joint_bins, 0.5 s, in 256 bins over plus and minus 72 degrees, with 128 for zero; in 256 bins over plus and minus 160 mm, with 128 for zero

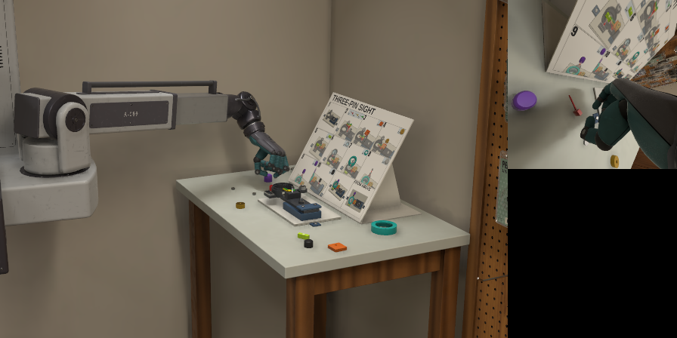R joints -31 83 190 -38 -86 70, 671 246 39, -21 -19 -96, 76 -65 -4, 3, tips 18 32 104, 18 64 105, 6 36 86, -8 31 78, -18 32 70. Torso joints 704. Base. Camera -84 -1946 733, 30 91 -28, 95 -31 0

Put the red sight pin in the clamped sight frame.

127 125 172 124 105 136 10 128 128 128 128 128 128 128 128 128 128 128 128 128 128 128 128 128 128 128
